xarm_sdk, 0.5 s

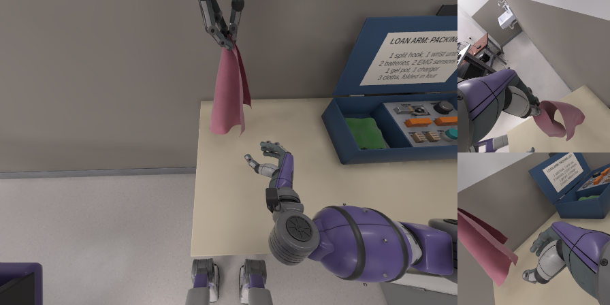R 385 -76 890, 71 56 -43, 62 -78 0, 40, tips 15 19 125, 21 74 126, 4 74 126, -13 75 122. L 523 0 1106, 1 -14 -99, 4 -99 14, 0, tips 16 -41 126, 23 -51 126, 5 -49 126, -13 -47 122. Base. Head 0 60. Camera 157 0 1285, 50 0 -87, 0 -100 0
right.set_servo_cartesian([384.9, -76.2, 889.7, 180.0, -64.8, 38.3])
right.set_gripper_position(354)
right.move_thumb(15.4, 19.1, 124.8)
right.move_index(21.1, 74.1, 125.6)
right.move_middle(4.1, 74.1, 125.7)
right.move_ring(-12.7, 74.6, 121.6)
left.set_servo_cartesian([522.6, -0.2, 1105.6, 171.9, 0.0, 2.1])
left.set_gripper_position(0)
left.move_thumb(15.6, -41.0, 125.5)
left.move_index(22.7, -50.7, 125.8)
left.move_middle(4.7, -49.2, 126.1)
left.move_ring(-12.7, -46.9, 121.7)
base.move(0.0, 0.0, 0.0)
head.move(-0.1, 60.1)

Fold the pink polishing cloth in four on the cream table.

right.set_servo_cartesian([394.3, -80.3, 898.2, 180.2, -65.5, 38.2])
right.set_gripper_position(282)
right.move_thumb(15.4, 27.0, 123.3)
right.move_index(21.1, 70.4, 124.6)
right.move_middle(4.1, 71.8, 124.7)
right.move_ring(-12.7, 68.6, 121.6)
left.set_servo_cartesian([522.6, -0.2, 1105.7, 171.9, 0.0, 2.1])
left.move_thumb(16.9, -62.7, 117.2)
left.move_index(19.8, -37.3, 120.7)
left.move_middle(4.9, -43.0, 122.7)
left.move_ring(-12.6, -47.6, 121.6)
base.move(-0.2, -0.2, 0.0)
